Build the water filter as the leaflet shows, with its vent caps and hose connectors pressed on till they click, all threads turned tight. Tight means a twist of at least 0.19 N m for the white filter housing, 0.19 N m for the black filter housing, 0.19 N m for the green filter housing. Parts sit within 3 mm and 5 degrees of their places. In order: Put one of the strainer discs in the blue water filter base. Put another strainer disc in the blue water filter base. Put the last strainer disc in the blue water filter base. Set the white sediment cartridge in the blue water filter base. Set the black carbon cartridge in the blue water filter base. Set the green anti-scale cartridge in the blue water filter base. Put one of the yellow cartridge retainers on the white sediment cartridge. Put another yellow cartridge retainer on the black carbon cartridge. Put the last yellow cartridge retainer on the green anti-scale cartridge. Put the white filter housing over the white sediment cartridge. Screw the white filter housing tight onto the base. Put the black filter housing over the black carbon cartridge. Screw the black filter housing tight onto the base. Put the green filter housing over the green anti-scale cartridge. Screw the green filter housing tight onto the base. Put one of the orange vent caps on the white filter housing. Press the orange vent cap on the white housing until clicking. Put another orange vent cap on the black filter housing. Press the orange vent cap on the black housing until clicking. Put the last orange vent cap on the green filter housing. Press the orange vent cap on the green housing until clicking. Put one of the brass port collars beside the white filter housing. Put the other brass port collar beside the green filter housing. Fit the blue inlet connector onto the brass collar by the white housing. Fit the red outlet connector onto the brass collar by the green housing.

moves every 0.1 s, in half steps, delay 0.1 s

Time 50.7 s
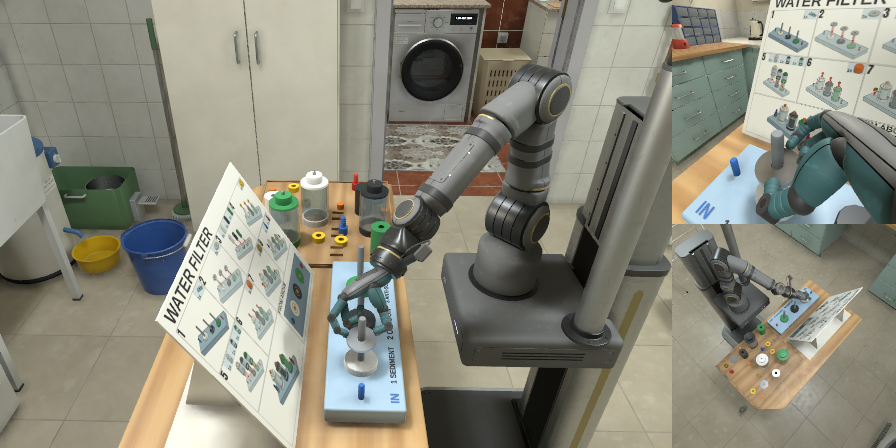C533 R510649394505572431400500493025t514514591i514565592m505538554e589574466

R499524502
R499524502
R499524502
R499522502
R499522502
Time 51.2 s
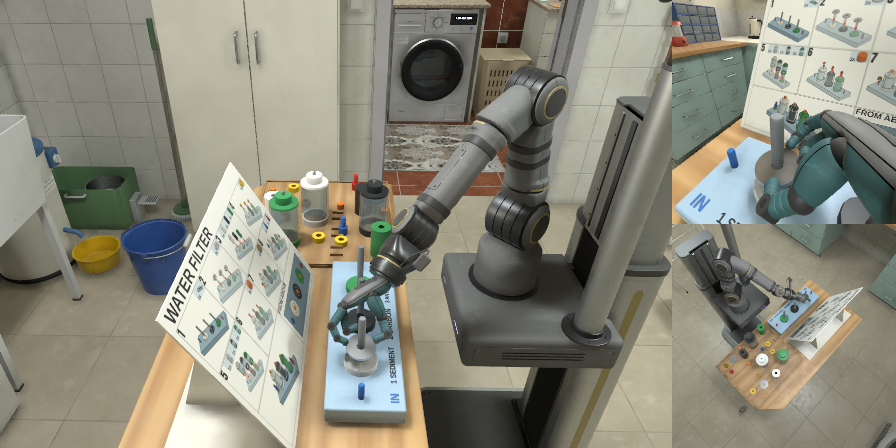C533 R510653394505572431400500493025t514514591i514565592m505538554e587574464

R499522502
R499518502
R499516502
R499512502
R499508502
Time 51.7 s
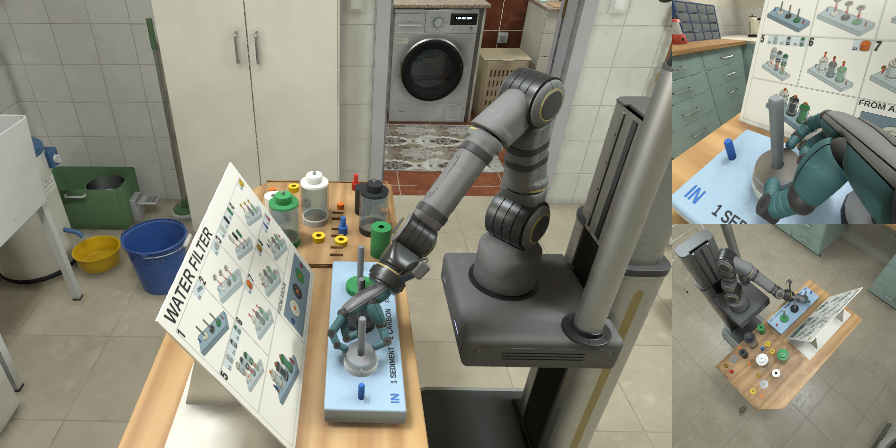C533 R510657394505572431400500493025t514514591i514565592m505538554e584574462

hold
hold
hold
Rt501503499i500496499
R499498502502502501500t500501500i500499500
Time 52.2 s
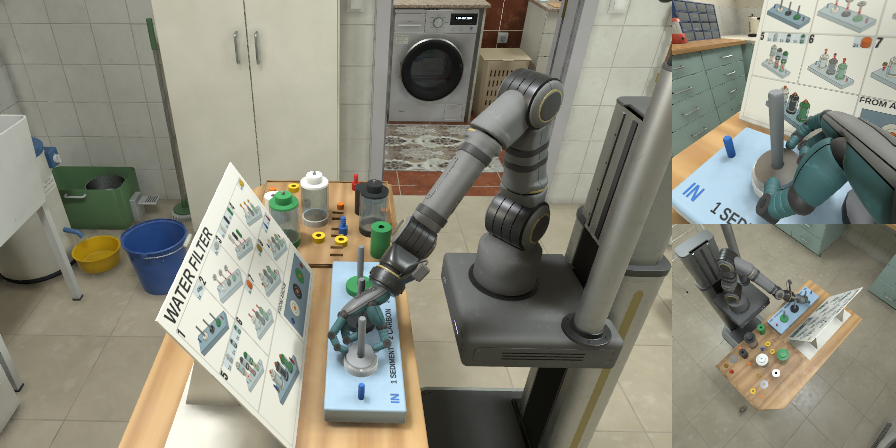C533 R511658394505572431400500493025t514514591i514565592m505538554e584575462

R499498502502504501500t500499500i500501500
Ri500502500
R500498500502504501500t499498500i500503500
R500498500502504501500t499493503i499507503m500499504
R500488500m500500505
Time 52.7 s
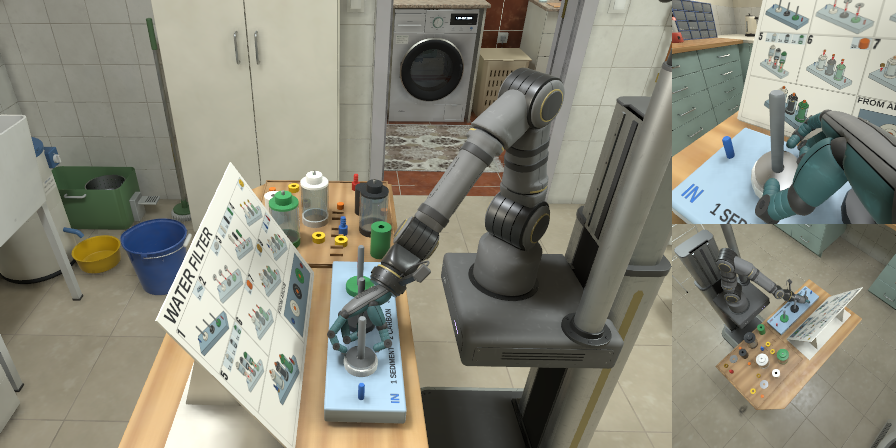C533 R510658394503573432400500495028t513512591i513567592m505538554e584574462

R499478502m500500505
R499466502m500500505
R499458502m500499504
R499450502
R499446502
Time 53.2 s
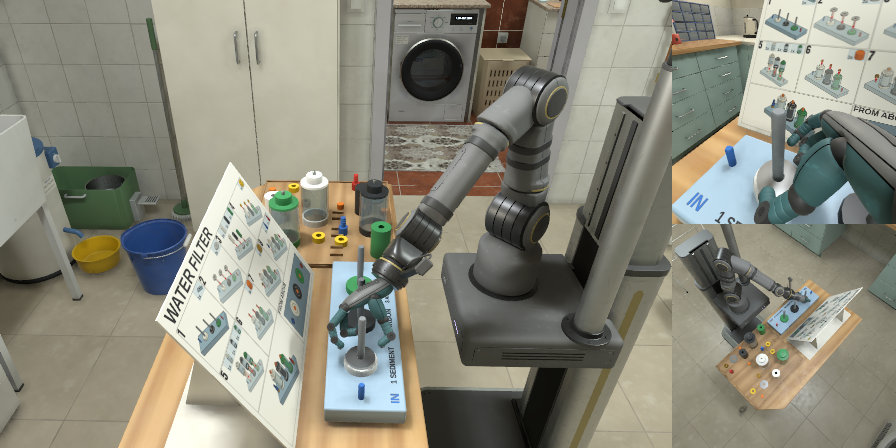C533 R511653394502574432400499496036t513506594i512573595m505537562e587574464

R499440502
R497438501498500499500
R497432501
R497428503
R496426509501502498500
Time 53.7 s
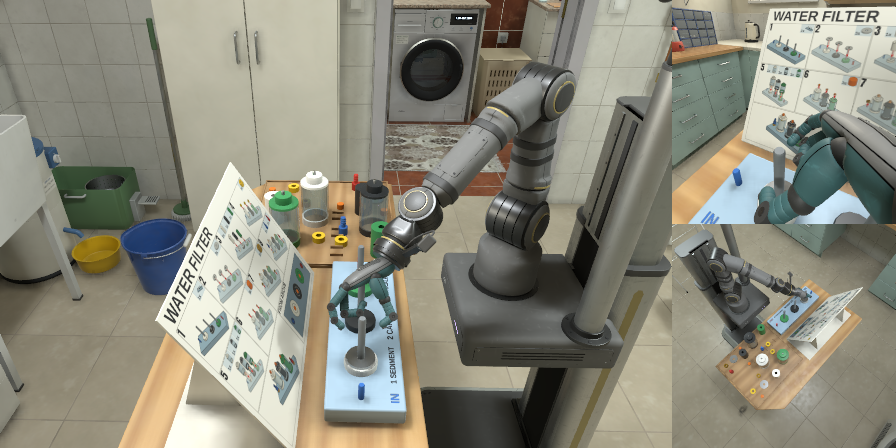C533 R511642393503573432400499496036t513506594i512573595m505537562e592574469

R493428521503504499500
R485438548504506500500
R476448577504508500500
R466458608507512499500
R461466629507514499500
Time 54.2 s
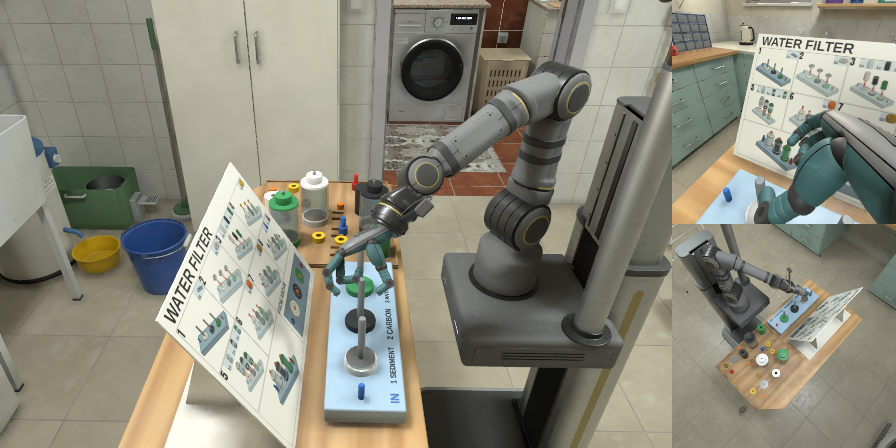C533 R508629400501574433400499499036t513506594i512573595m505537562e599574470

R457474643509518500500
R456482649512522499500
R455486651512524499500
R453490652514526498500
R453494652514530498500
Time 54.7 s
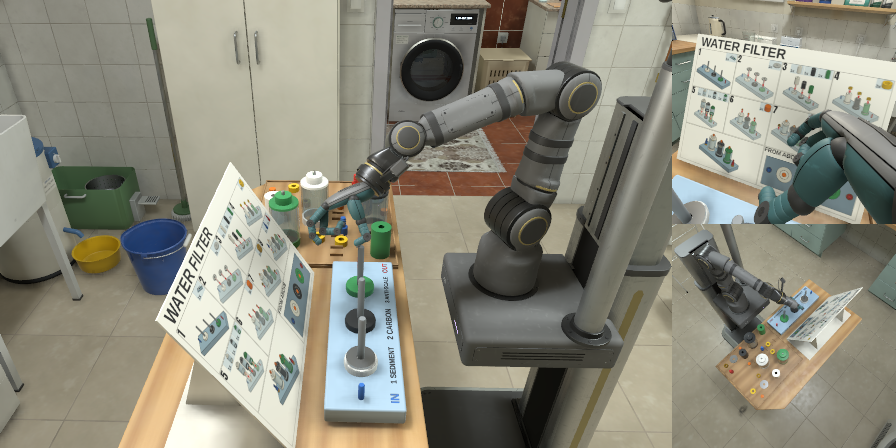C533 R500625427493578438401500511036t513506594i512573595m505537562e605575473

R453498652517532497500
R453500652517534497500
R455502651518534495500
R453504650516534494500
R453506650516536494500
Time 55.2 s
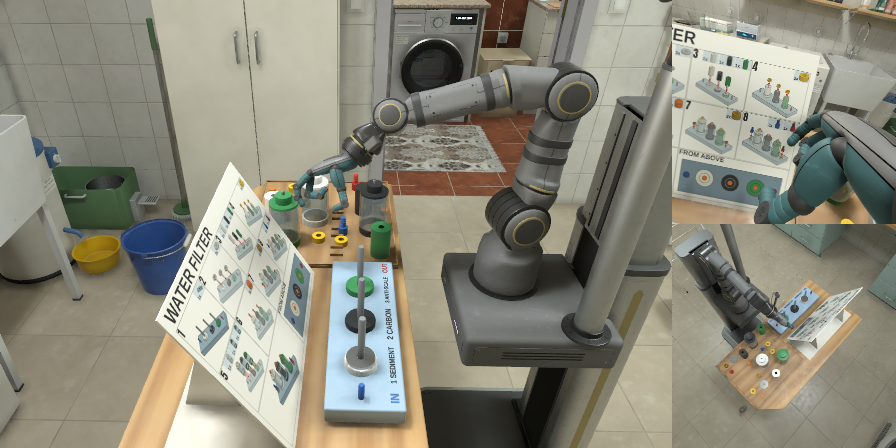C533 R492625456483584449405500531036t513506594i512573595m505537562e603574471

R453508650517536492500
R453512650517536492500
R453514650517534492500
R452516649515534491500
R452518649514532493500
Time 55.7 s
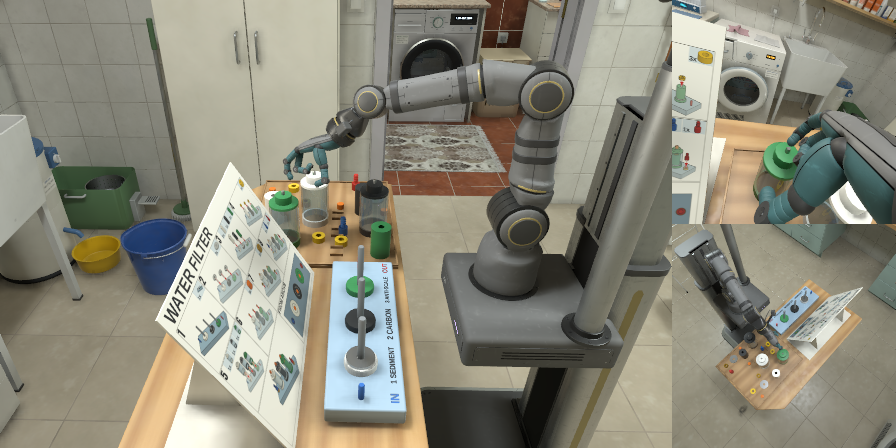C533 R483627485477590462415500552036t513506594i512573595m505537562e593574470

R452522649512530492500
R453528650512528492500
R452534648510526492500
R453542646510522493500
R456550640507520494500
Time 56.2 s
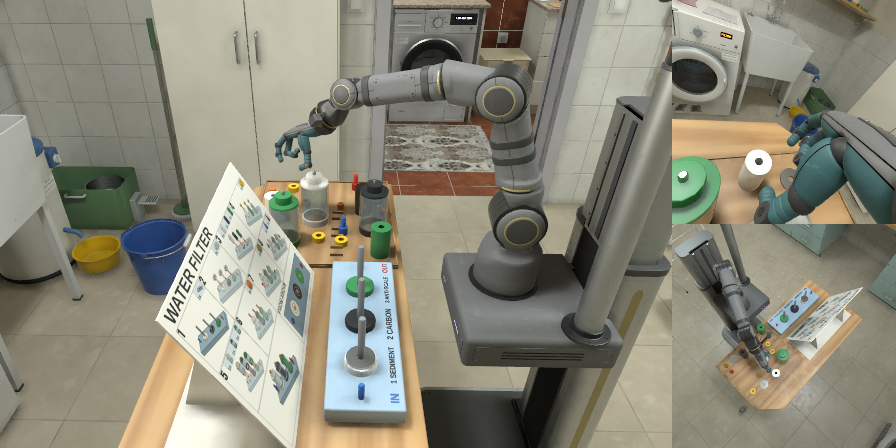C533 R474631513477594473426501567036t513506594i512573595m505537562e576576473

R461560623506516496500
R470572600506514496500
R479590565
R488604536e457530518
R495614515
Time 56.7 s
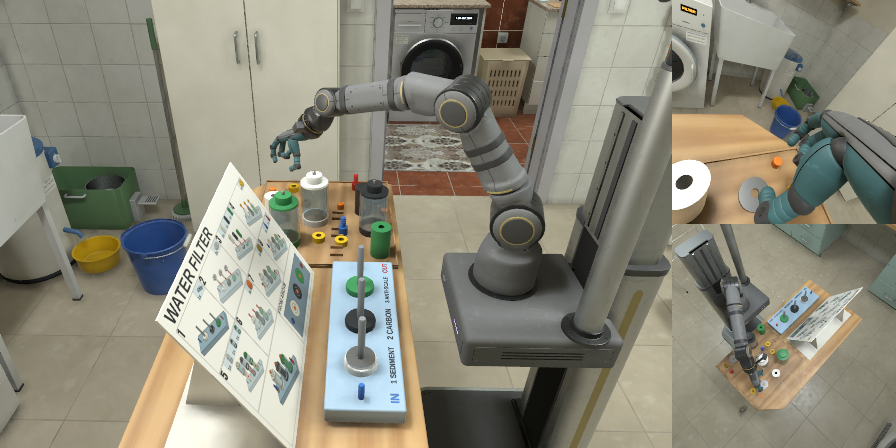C533 R468644534477595479433500574036t513506594i512573595m505537562e561584480

R499612506
R501594503
R502570501
R500544500
hold
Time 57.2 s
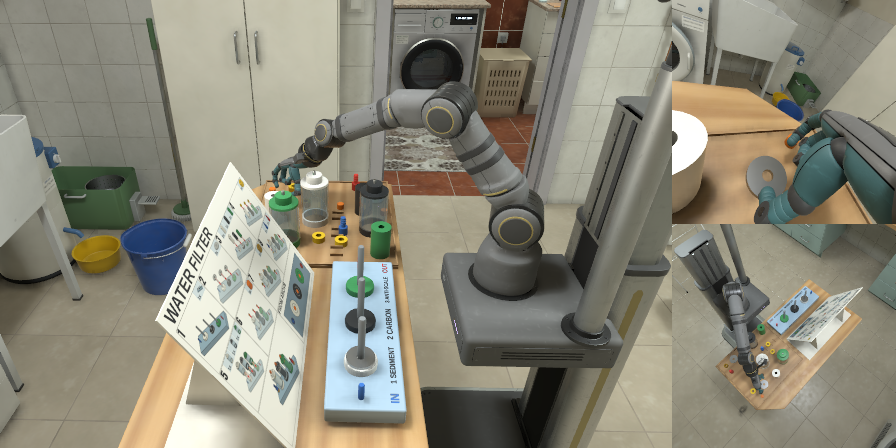C533 R468663535477595480433500574036t513506594i512573595m505537562e555588484

hold
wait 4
R501498498
hold
hold
R501500498
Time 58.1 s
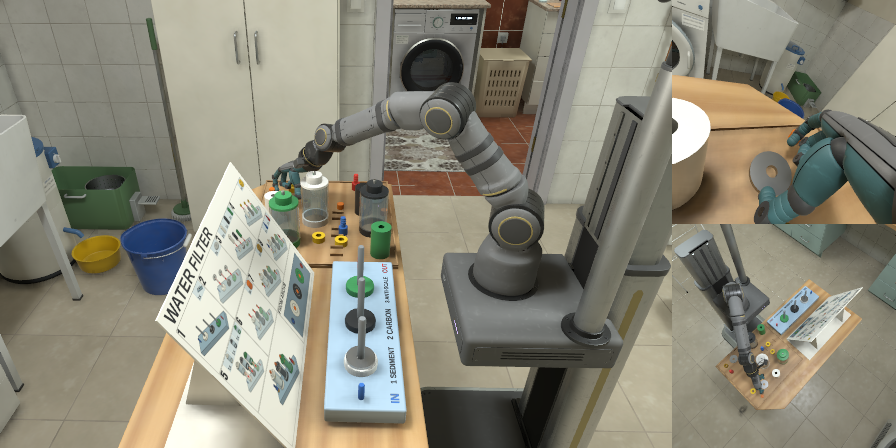C533 R468665535477595480433500574036t513506594i512573595m505537562e555588484

hold
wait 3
R500504500
R500508500
R500516500
R499520502
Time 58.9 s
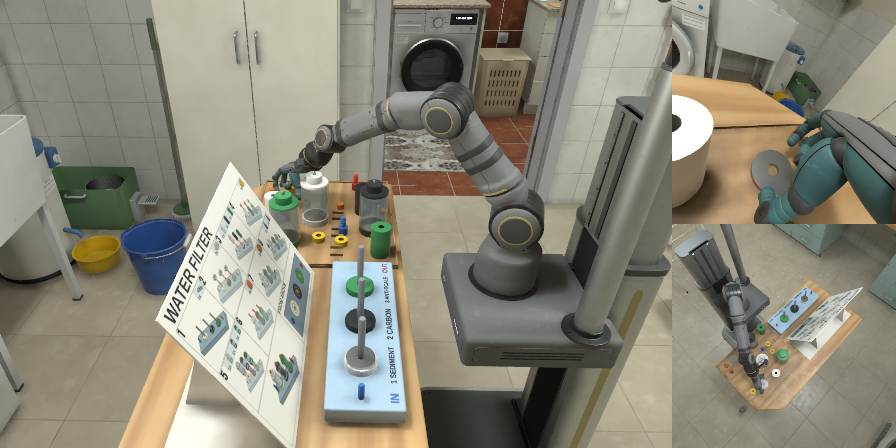C533 R468665535477595480433500574036t513506594i512573595m505537562e555588484

R499520502
R499518502
R500514500
R500510500t500502499i500497497
R500508500t500505497i500495497
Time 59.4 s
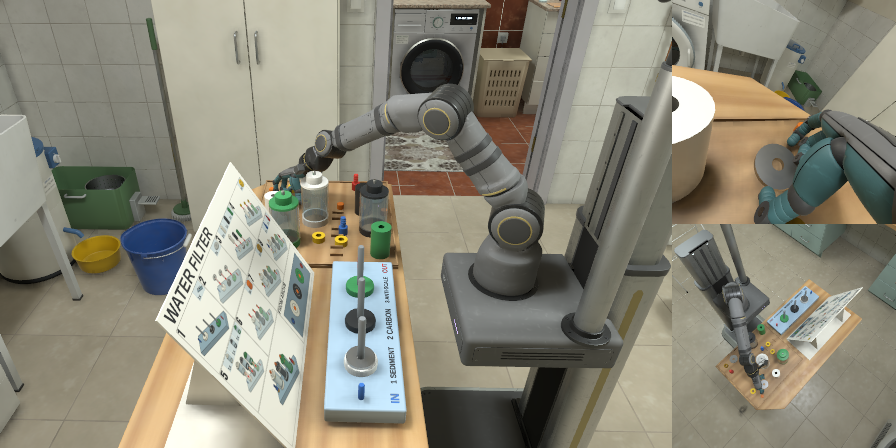C533 R468669535477595480433500574036t513506594i512572595m505537562e554589485

R500506500
R500506500t500505498i500496499
R500506500i500497499
R500506500t501506500
R500506500t500504499i500497499
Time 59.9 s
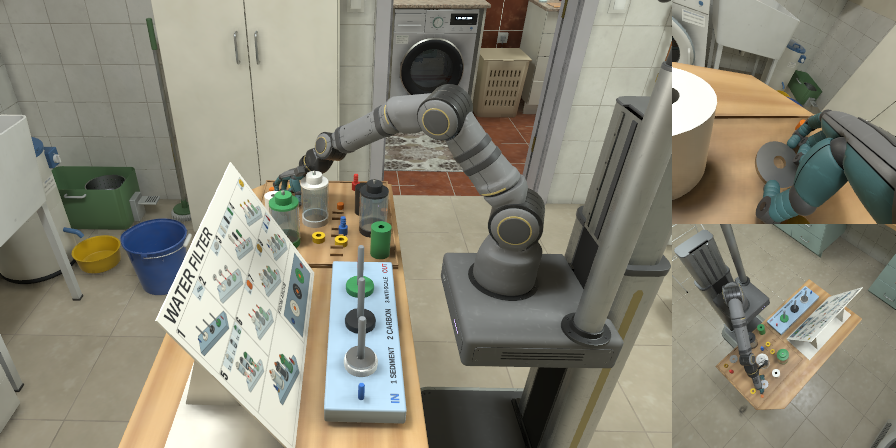C533 R468670535477595480433500574027t513512591i513567591m505537562e554590486

Rt500504499i500496499m500500498
Rm500500497
hold
Rm500500498
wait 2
R498494499
R498482499
R498460499
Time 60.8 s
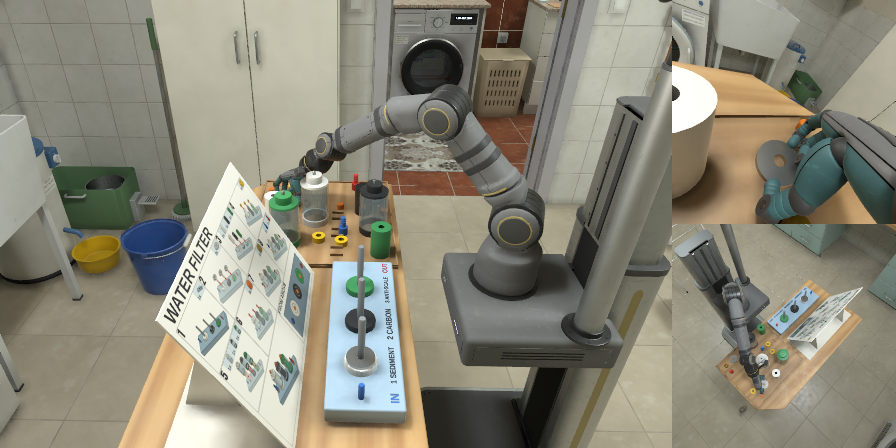C533 R468670535477595480433500574026t513513591i513567591m505537559e554590486

R500436500
R499408502t500504500i500496500m500500499
R500386500t500504500i500496500m500500498
R502394496t500501501i500497501m500500504
R500426496t501501501i501496501
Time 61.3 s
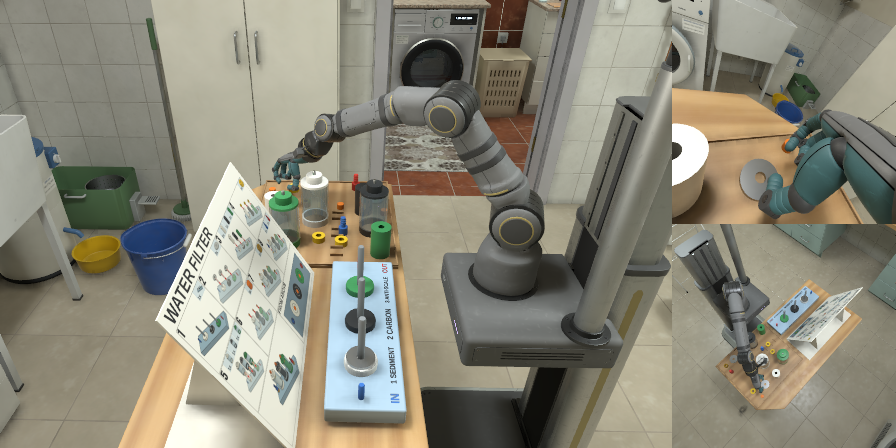C533 R467656535477595480433500574017t513518590i514560591m505537557e556587483

R501462498t501502501i500496501
Rt501503500i501495500
Rt500504499i500495500
R500498500i501495500
Rt500503500i500495500
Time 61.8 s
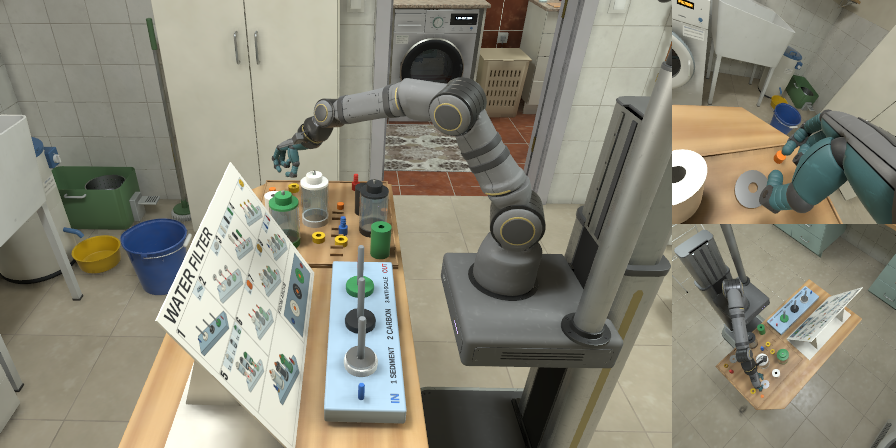C533 R468649534477595480433500574011t514522590i515554592m505537562e558585481

R500500500t501503500i501495500
Rt501503500i501495500
Rt501503500i501495500
Rt500503500i500495500
Rt500503500i500495500
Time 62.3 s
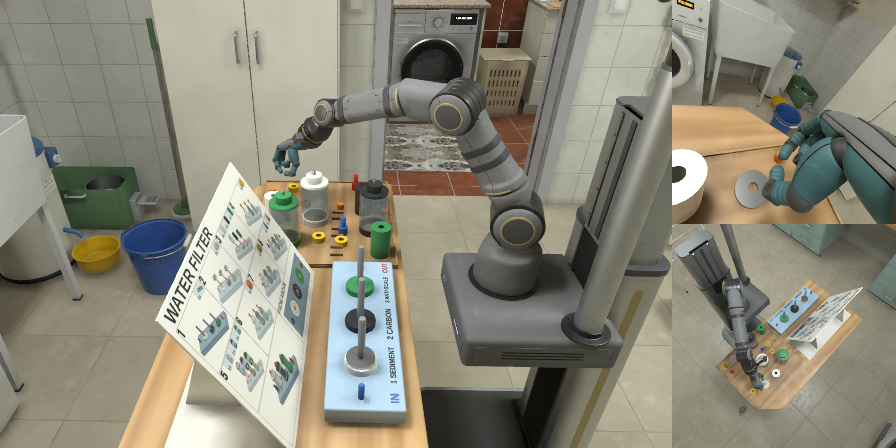C533 R468649534477595480433500574003t515526591i516547592m505537562e558585481

Rt499504500
Rt500501500i500503500
R498504499t500495500i499512500
R496510498t499488500i498517500
R495528498t499484501i498519500
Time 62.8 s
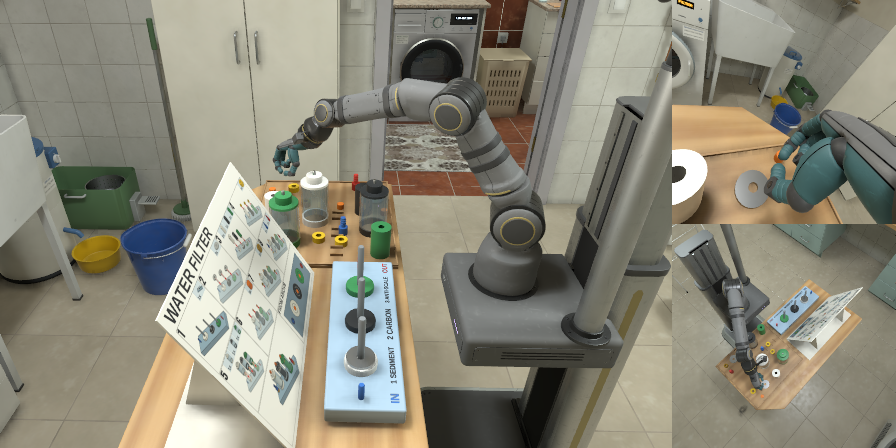C533 R468649534477595480433500574005t515526591i515551592m505537562e558585481

R494548495t499485502i498519502
R494564495t499487503i499513503
R494574495500498500500i499507502
R495566498
R496554498
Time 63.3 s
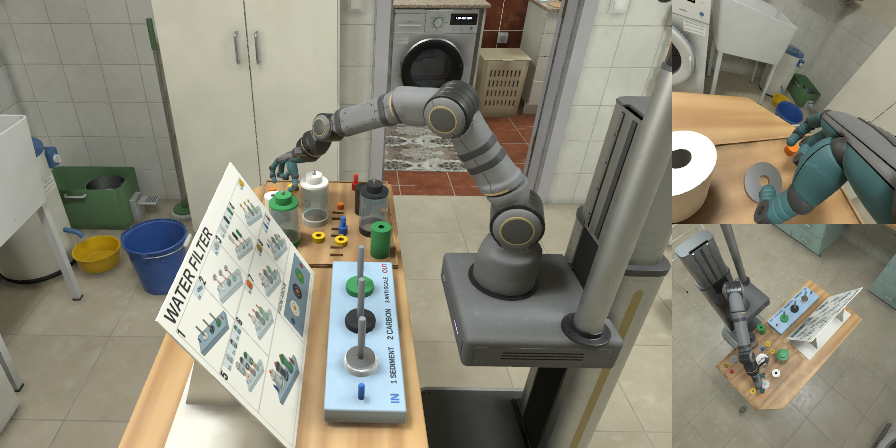C533 R466659533477595480433500574035t513507594i513572595m505537562e556587482

R498534499
hold
hold
R500502500
hold
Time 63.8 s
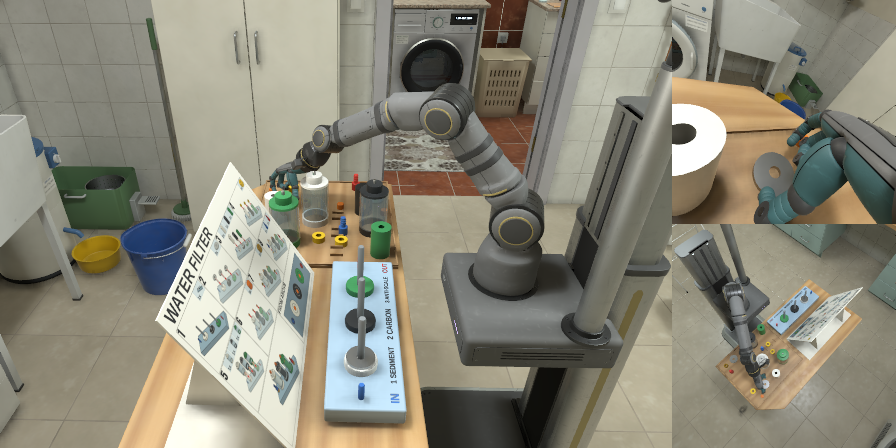C533 R466665533477595480432500574036t513506594i513572595m505537562e554589484

hold
R500504500
R499508502
R499516502
R499518502
R500520500
R500518500498500499500
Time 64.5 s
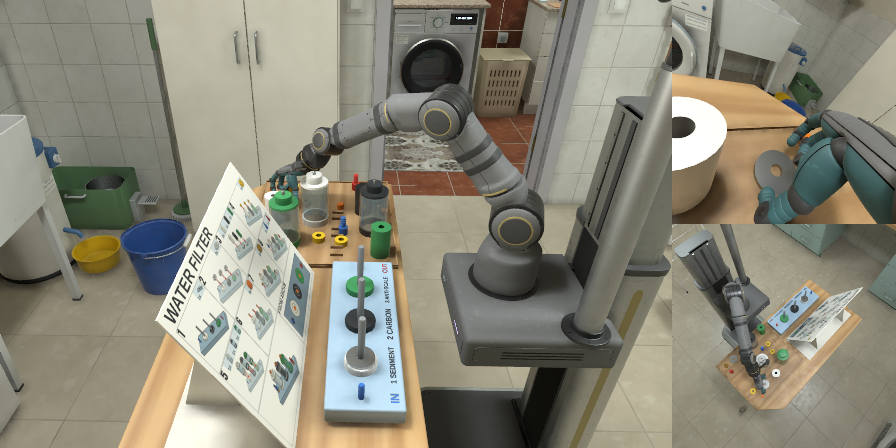C533 R466666533477595480432500574036t513506594i513572595m505537562e554589484

R500516500
R500512500t500502498i500497497
R500508500t500505497i500495497
R500506500
R500506500t500505498i500496499
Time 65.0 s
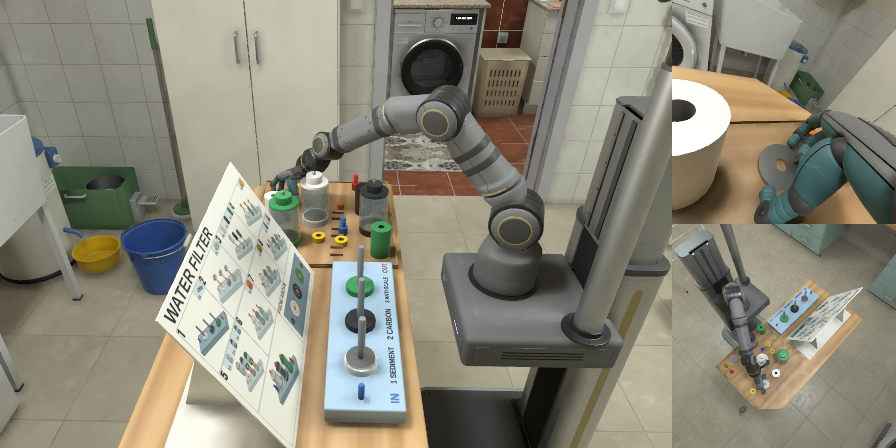C533 R466669533478595479432500574032t513508592i513569593m505537562e553590485

R500506500i500496499
R500506500t501506500i501495500
R500506500t500503500i500498500
Rt500504499i501496499m500500498
Rm500500497
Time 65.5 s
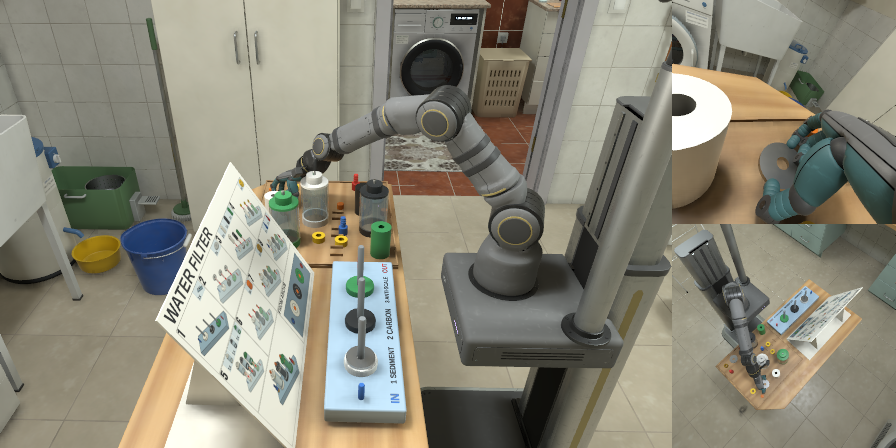C533 R466670533477595479432500574026t513513591i513566592m505537562e553590485

Rt500505499
Rm500500498
R498500499
R497494501
R497488501
R499482502i500495499m500500498
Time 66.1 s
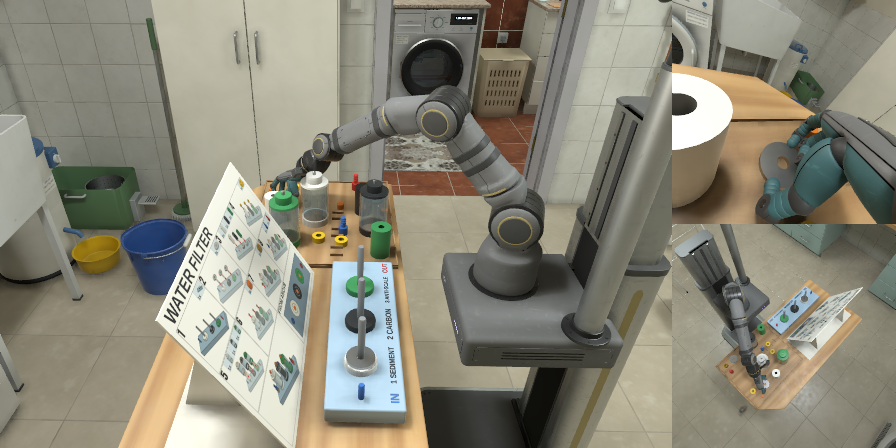C533 R466670533477595479432500574025t514513590i514566591m505537559e553590485

R500478500
R500476500t500505499i501494499m500500498
hold
R500490500t500507499i501492498m500500498
hold
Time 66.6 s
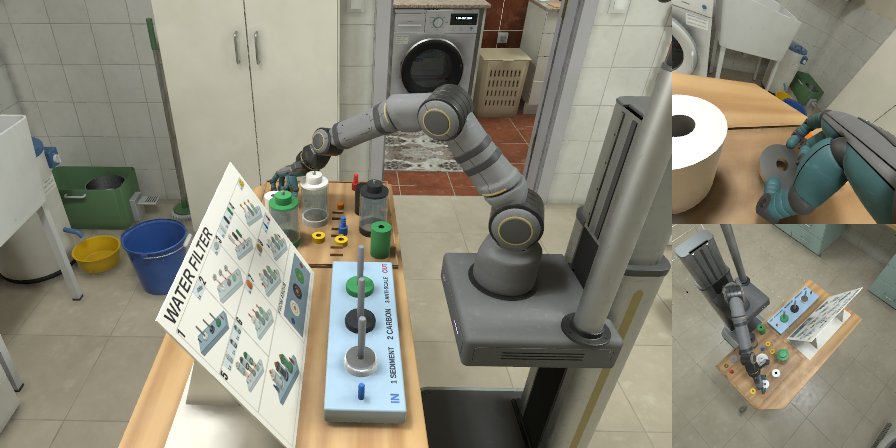C533 R466666533478595479432500574024t514514590i514565591m505537556e554589484

Ri500493498m500500498
Rt500504499i500496499m500501498
hold
R500496500
R500486500
R500470500
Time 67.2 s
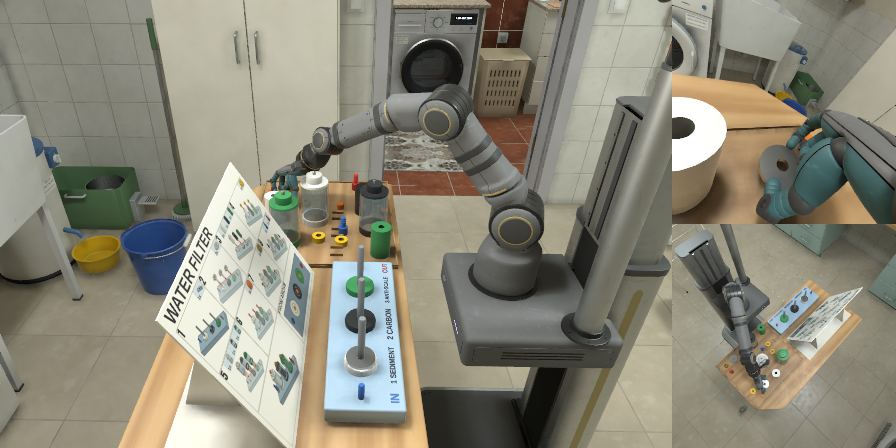C533 R466666533478595479432500574025t513514591i513565591m505538553e554589484

R501446498
R501420494
R500396480
R503382460
R506380434499498502500
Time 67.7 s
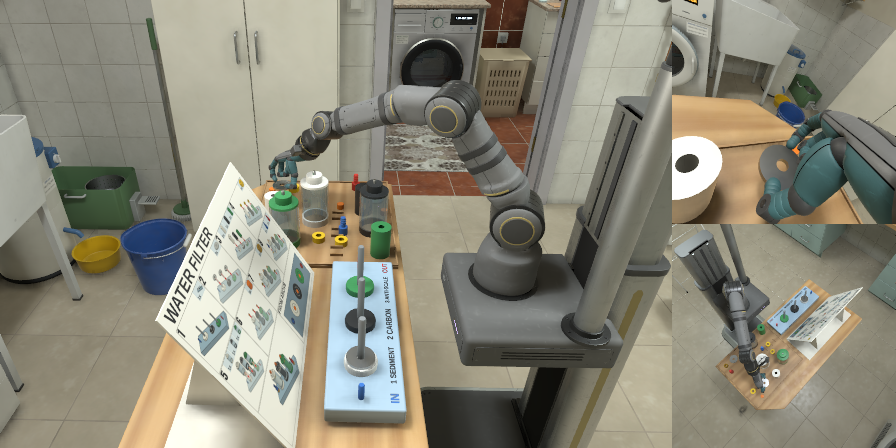C533 R466654532477595479432500574025t513514591i513565591m505538553e556587481

R512386411
R517402391499498502500
R522418376499498502500
R526436367t501505499i501495499
R528448361499498502500t500504499
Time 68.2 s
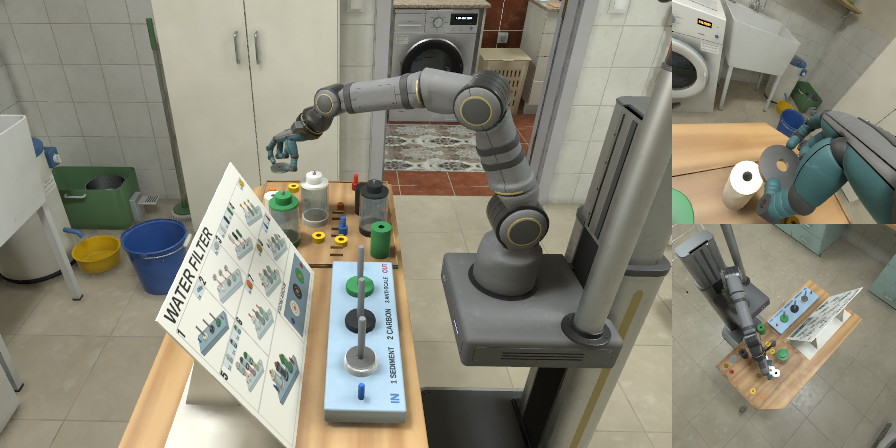C533 R468634514476595478432499573025t513514591i513565591m505538553e567579472

R532460357i500496499
R537468356499496502500i500496499
R542476354
R546482356499496502500t500505499i501495499
R550488358
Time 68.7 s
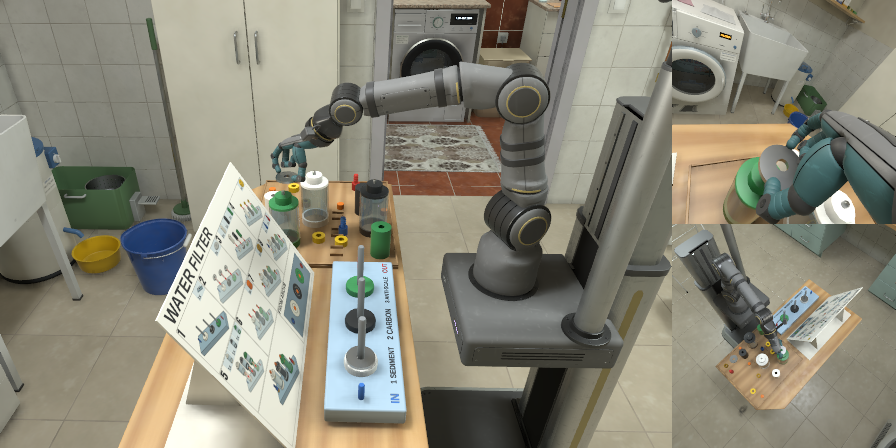C533 R475627486475594478430499572025t513514591i513565591m505538553e582575469

R553494359497496503500t500504499i501496499
R558498359
R561502361i500496499
R565506363499498502500
R569508364499498502500t500505499i500495499
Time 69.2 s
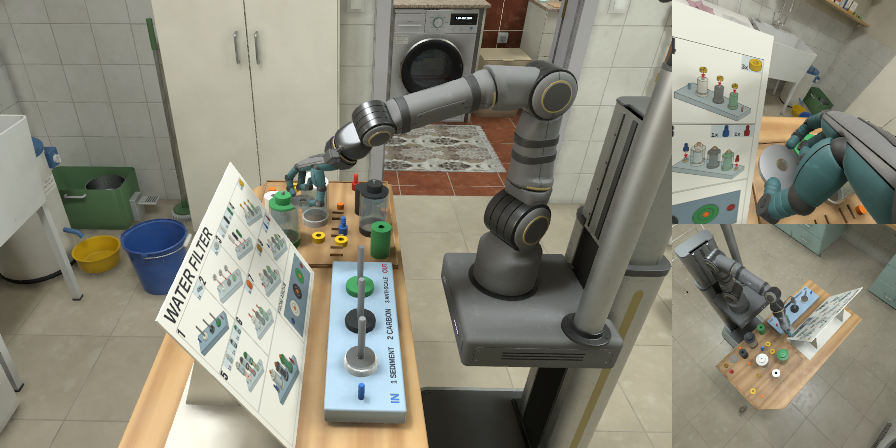C533 R485626459474594476429498570025t513514591i513565592m505538553e593574471

R572512366499496502500t500504499i500496499
R575516369
R578522373
R578526377499498502500t500505499i501495498
R574528391t500504500i501496499
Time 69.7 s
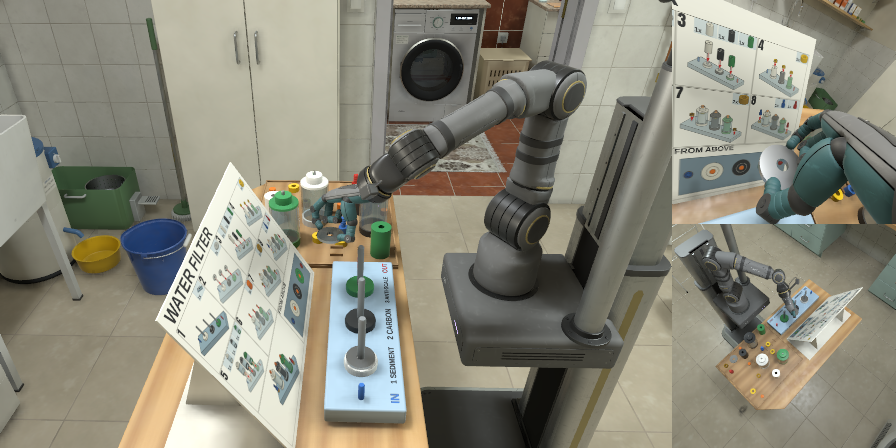C533 R499629434473593476428497569025t513514591i513565592m505538553e597574471

R567528405t500504499
R552526429
R538524451
R521518472
hold
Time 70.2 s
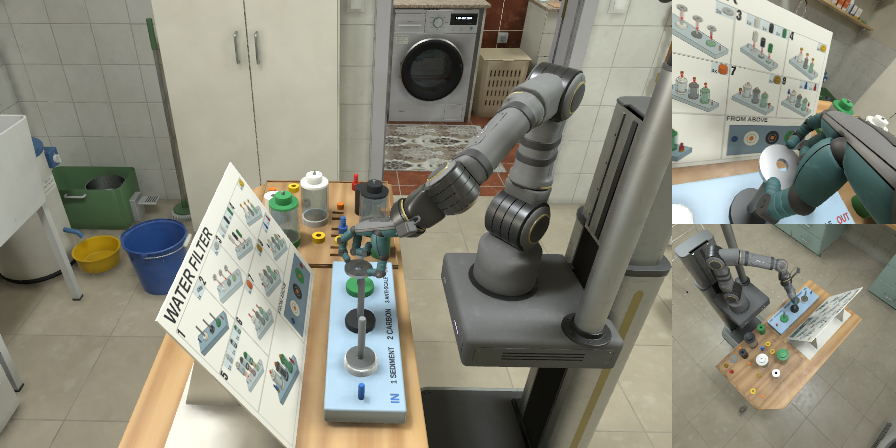C533 R510634418473593476428497569025t513514591i514565592m505538553e596574468

hold
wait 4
R498498504
hold
R496500505
R497500503
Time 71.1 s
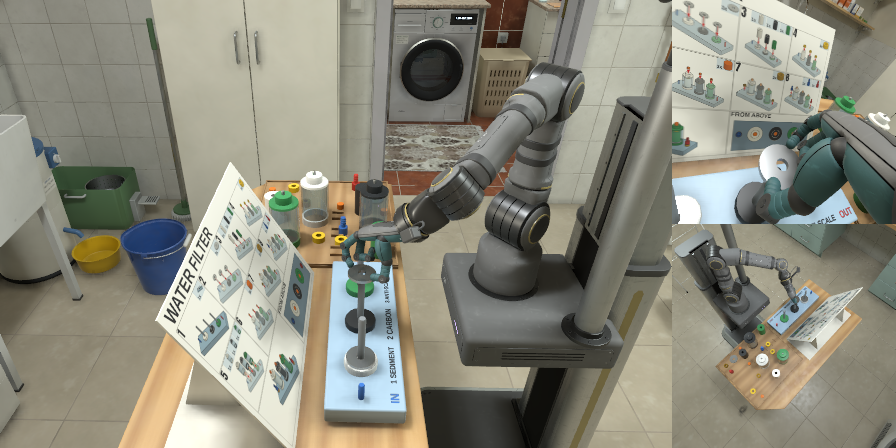C533 R511635417473593475427497569025t513514591i514565592m505538553e596574468

hold
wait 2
R501500503497498501500
R501500503494498504500
R501504503
R499508502
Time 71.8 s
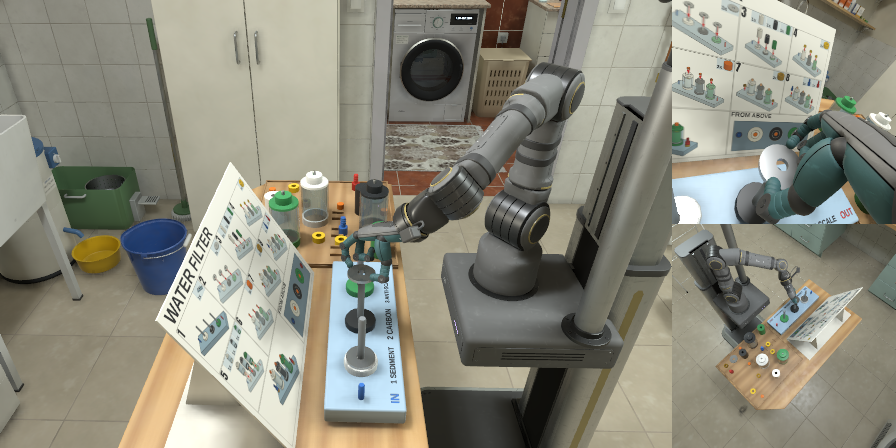C533 R511635417473593474427497568025t513514591i514565592m505538553e596574468

R499512502
R499512502
R499512502
R499512502
R499512502
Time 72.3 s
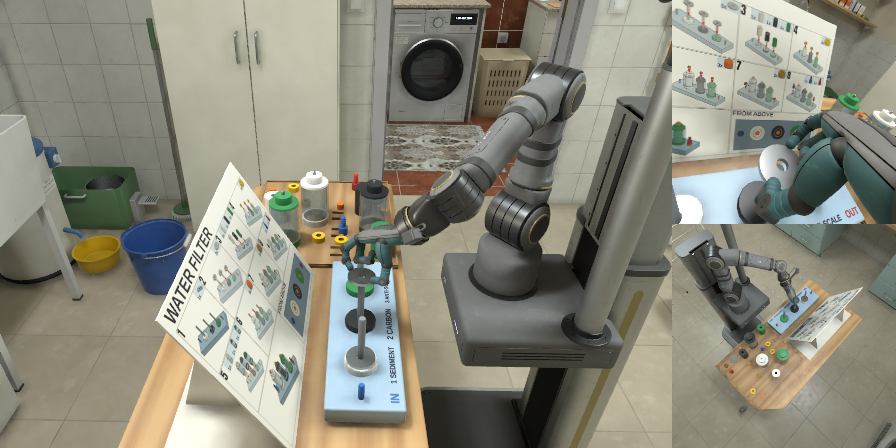C533 R511637417472592473427498568025t513514591i514565592m505538553e597574469

R499510502497500501500
R499508502497500503500
hold
R499504502497500503500
R499506502497500503500
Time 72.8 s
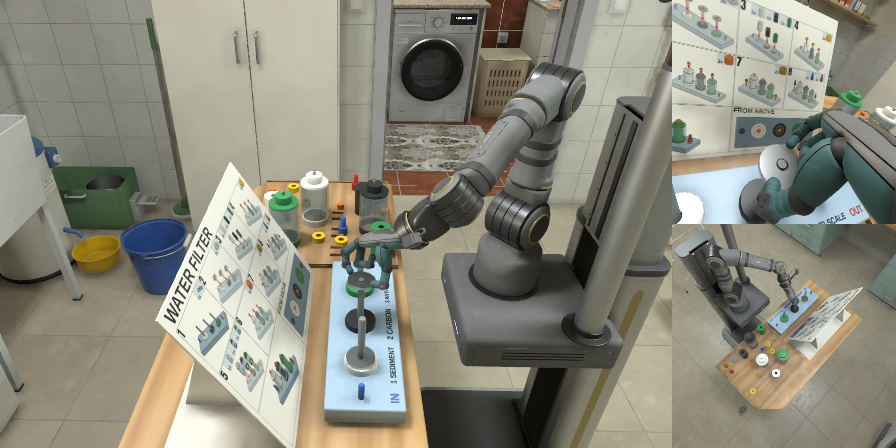C533 R511639417471591472427498568025t513514591i514565592m505538553e597574468

R499514502
R499522502
R499536502
R499550502
R499562502
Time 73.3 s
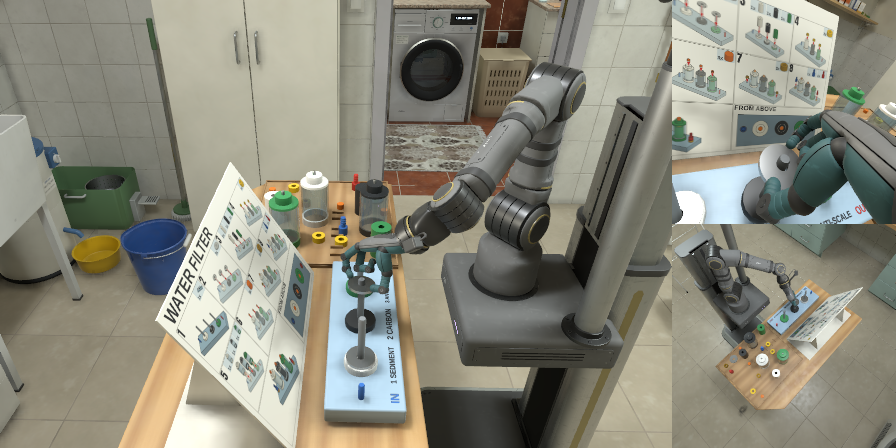C533 R511642417469590470427498568025t513514591i514565592m505538553e596574468

R499568502
R499568502
R499562502
R499552502
R499538502
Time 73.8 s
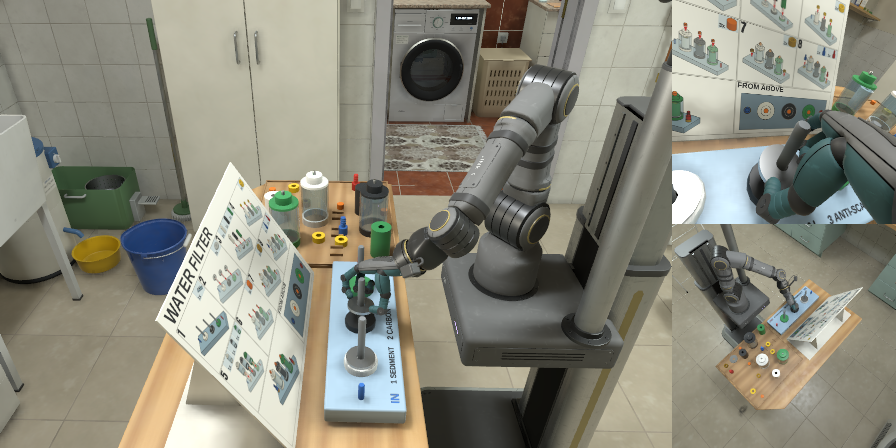C533 R511654417469590470427498568025t513514591i514565592m505538553e592574465

R499524502
hold
hold
hold
hold
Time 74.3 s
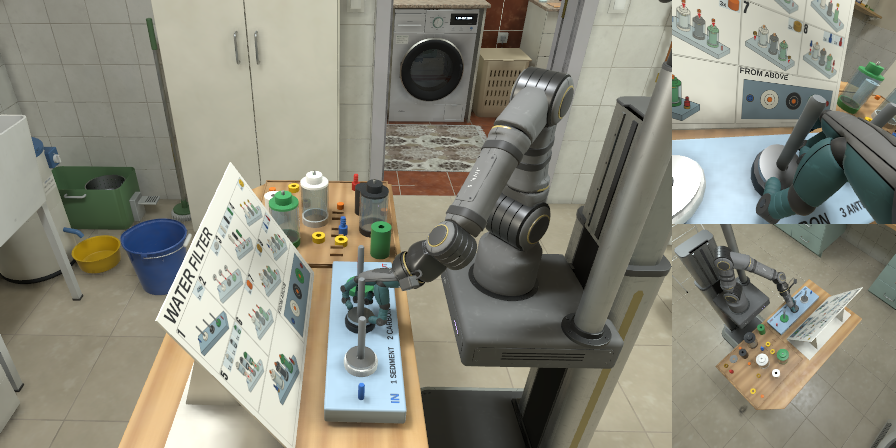C533 R511659417470590470427498568025t513514591i514565592m505538553e589574463

Rt501505499i500494498
Rt502510498i501490497m500500501
Rt502513497i502487496
Rt501511498i502489497m500500499
R499500502500502500500t499505499i500495499m500500499
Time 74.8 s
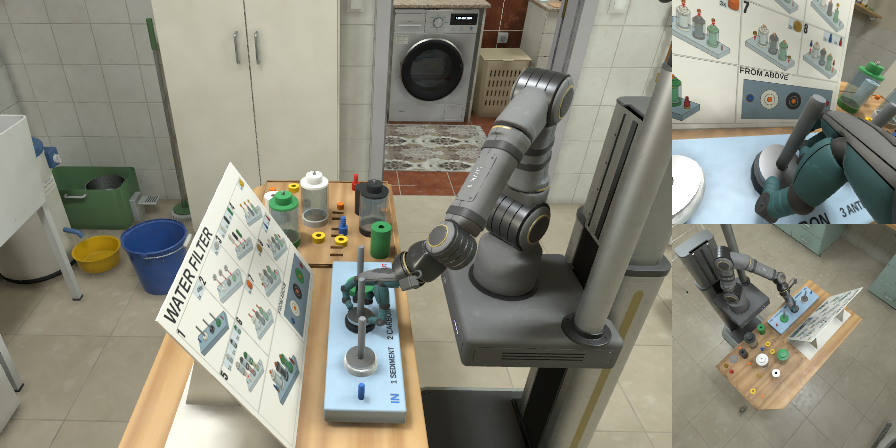C533 R511659417470590470427498568025t515514591i513565591m505538554e589574463

Rt499500500i499501500
R499498502500504500500t498499500
R501498503500504500500t499498500i500503500
R500498504500504500500t499496500i500504500m500500502
R502498505500504500500t500493503i500506503m500499505
